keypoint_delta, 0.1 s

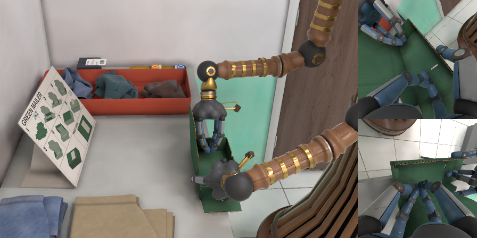R 134 924 1277, 4 88 -46, -64 -33 -70, 4, tips 0 -8 177, 13 1 180, 2 16 181, -10 5 178. L 153 933 1121, -10 56 82, 99 1 12, 138, tips 0 79 183, -28 -1 148, -3 -79 186, -23 0 178. Base. Camera 976, 1 53 85, 100 -2 0

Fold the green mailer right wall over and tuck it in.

R501516506499495489504497496t500502502i493499499m498491498r503495501 L502508500486495500515498503t500498500i499499499m499505500r483502505 B500500500
